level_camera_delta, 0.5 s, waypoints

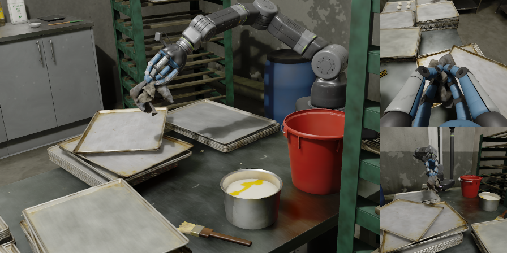R -161 461 1584, -73 58 -37, 5 58 81, 4, tips 0 -10 148, 9 0 148, 1 10 148, -10 -1 148. Camera 777, -2 37 93, 100 6 0

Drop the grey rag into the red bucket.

R644458384503470496496t500535471i453501453m499453455r548500454
